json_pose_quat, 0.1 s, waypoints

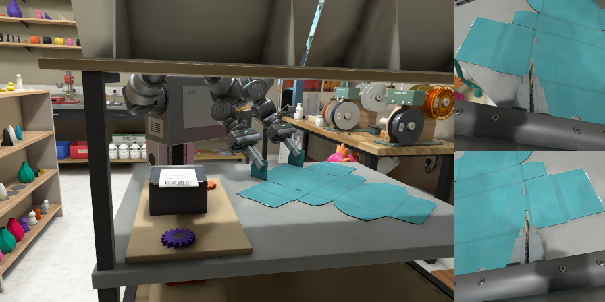R 549 -127 49, 75 3 -66, 3 -100 0, 3. L 541 84 50, 75 2 -66, 3 -100 0, 2. Base. Camera 1087 -806 289, -69 69 -23, 70 71 3
{"right": {"position": [0.549, -0.127, 0.049], "rotation": [0.008, -0.910, -0.015, -0.415], "gripper": 0.003}, "left": {"position": [0.541, 0.084, 0.050], "rotation": [0.004, -0.910, -0.014, -0.415], "gripper": 0.002}, "base": [0.000, 0.000, 0.000]}

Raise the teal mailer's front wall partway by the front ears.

{"right": {"position": [0.569, -0.128, 0.054], "rotation": [0.002, -0.970, -0.014, -0.243], "gripper": 0.000}, "left": {"position": [0.561, 0.086, 0.055], "rotation": [0.004, -0.969, -0.015, -0.245], "gripper": 0.000}}
